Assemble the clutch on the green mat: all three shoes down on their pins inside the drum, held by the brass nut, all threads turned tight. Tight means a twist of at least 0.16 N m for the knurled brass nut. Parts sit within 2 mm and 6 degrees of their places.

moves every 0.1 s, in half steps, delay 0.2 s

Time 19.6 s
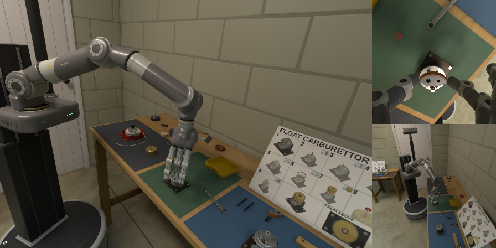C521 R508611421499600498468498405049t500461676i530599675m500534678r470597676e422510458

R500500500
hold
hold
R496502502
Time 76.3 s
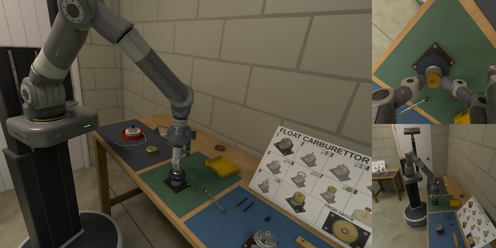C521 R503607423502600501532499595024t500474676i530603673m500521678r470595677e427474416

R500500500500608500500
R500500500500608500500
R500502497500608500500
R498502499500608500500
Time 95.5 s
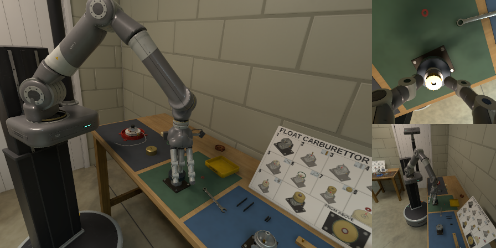C521 R503609423500600500541500409036t500469676i530623659m500529678r470624657e431473439

R500500500500396500500
R500500500502396501500r500502498
R500500500502394501500r500502498
R500500500500394500500
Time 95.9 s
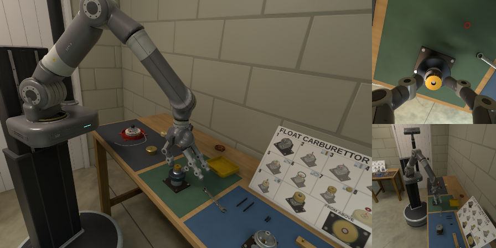C521 R503608423500600500597500478036t500469676i530623659m500529678r470623659e430473431

R499500502500396500500
R499500502500396500500
R500500500500394500500r500503497
R500500500500394500500
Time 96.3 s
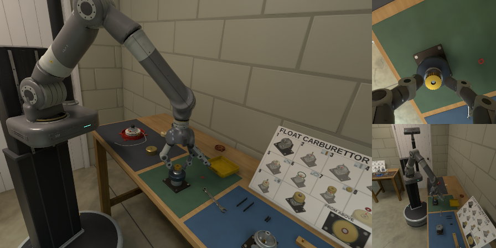C521 R503608423500600500583500556036t500469676i530623659m500529678r470623659e429474424

R498500499500394500500
R497500500500394500500
R497500500500396500500
R500500500500396500500
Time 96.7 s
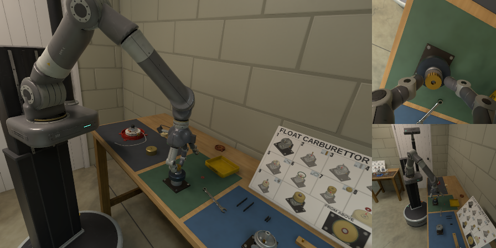C521 R503608423500600500515500599036t500469676i530623659m500529678r470622659e428475416

R500500500500394500500t500504500m500495500r500502498
R500500500500394500500t500505500
R498500499500396500500t500505500m500495500
R498500499500394500500t500505500m500494500
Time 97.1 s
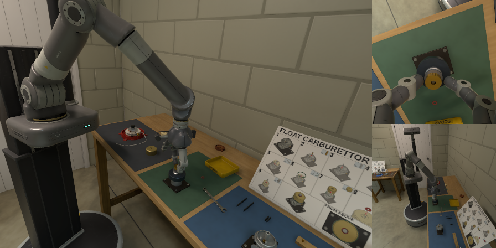C521 R503608423500600500447500585033t500470676i530623659m500527678r470622659e427477408

R500500500500402500500t500501500m500495500
R500500500500444500500t500504499i500501499m500494498
R500500500500494500500t500512496i500498501m500483493r500499500
R500500500500546500500t500520492i500494505m500472487r500496503
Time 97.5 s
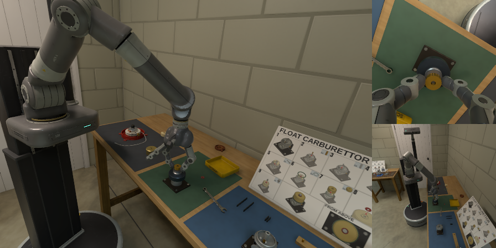C521 R503608423500600500404500527026t500473676i530623659m500523679r470621660e427479403

R500500500500584500500t500522492i500492507m500470486r500493505
R502498501500600500500t500522492i500493505m500469486r500494504
R502498501500602500500t500521492i500494504r500496503
R500498500500602500500i500495503
